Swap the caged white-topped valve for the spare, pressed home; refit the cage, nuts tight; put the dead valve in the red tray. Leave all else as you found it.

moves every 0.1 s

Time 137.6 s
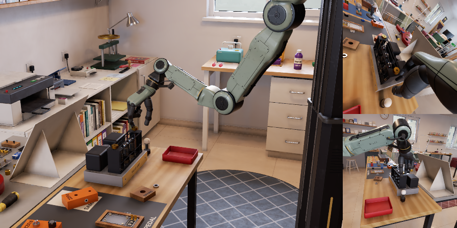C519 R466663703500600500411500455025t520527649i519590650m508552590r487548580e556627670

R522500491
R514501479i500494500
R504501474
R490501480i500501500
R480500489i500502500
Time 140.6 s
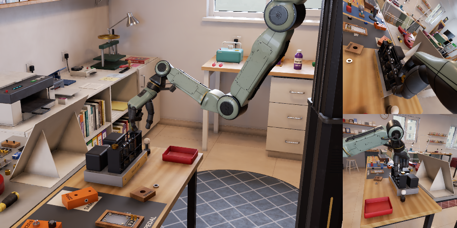C519 R466663692500600500411500454022t520527649i521583650m508552590r487548580e560630664

R484500514i499504501
R492500520i498502500
R500500522
R509500520i499496499
R517500513i500494499
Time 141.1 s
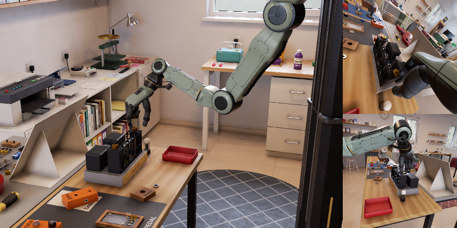C519 R464663702500600500411500454026t520527649i519591650m508552590r487548580e555627670

R522500502i500494499
R522500491i500492499
R515501480
R504500474
R490500479i500501500
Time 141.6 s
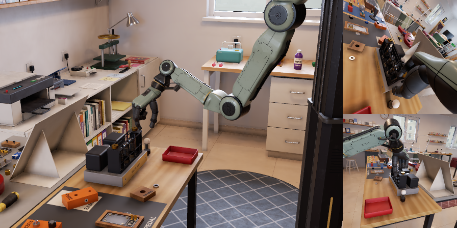C519 R471663696500600500411500455022t520527649i520583649m508552590r487548580e562631665

R480501489i500503500
R478501503
R482500512i499503501
R485499509
R488499501i499499500
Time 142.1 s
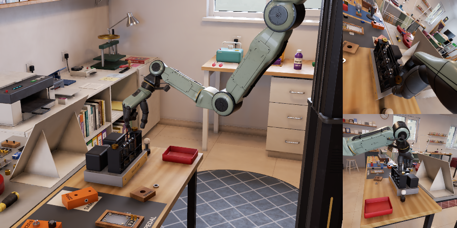C519 R461663695500600500411500454023t520527649i520586650m508552590r487548580e555627667

hold
R499500498
hold
hold
R505500503
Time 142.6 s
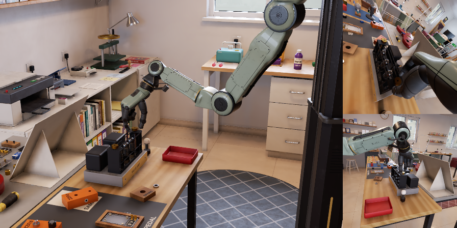C519 R460663694500600500411500454023t520527649i520586650m508552590r487548580e554627667

R510500506
R509500512
R506500516i500499500
R510500517
R516500513i501493499
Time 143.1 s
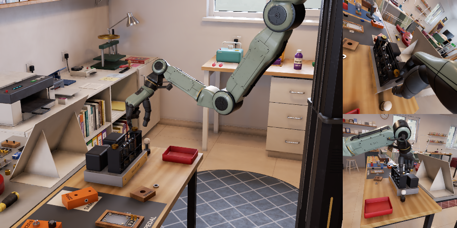C519 R464663701500600500411500454026t520527649i519592651m508552590r487548580e556627669

R521500503i501491499
R522500491i502490499
R514500479i501492499
R503500474i500497500
R489501480i499502500
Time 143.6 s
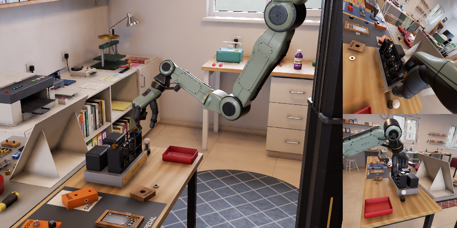C519 R471663695500600500411500454021t520526649i520581649m508552590r487548580e562631665

R479501490i499504500
R478500502
R483500514i499505501
R490500523
R493501525
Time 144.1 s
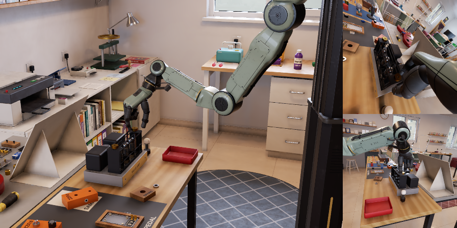C519 R462664698500600500411500454025t520527649i519589650m508552590r487548580e555627668

R481501509
R470500489i500498500
R484500480
R505500479
R511500477
